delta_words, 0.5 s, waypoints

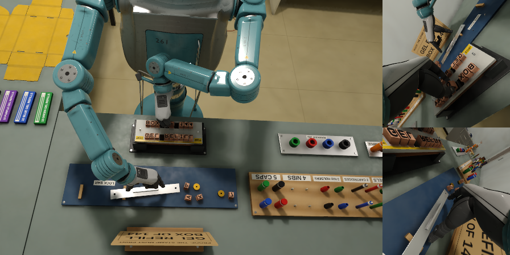R -62 961 258, -3 98 -18, 99 5 14, 72, tips 15 -12 123, 15 106 124, 6 44 74. L -1 918 494, 23 97 2, -2 -2 100, 6, tips 15 -32 125, 16 -60 125, 7 -45 63. Base. Camera 1017, 9 89 46, 100 -10 0

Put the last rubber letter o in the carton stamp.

R right 0 close 1t500500500i500500500m500500500 L down 13 tipaway 0 close 6t501491498i501509497m500500500
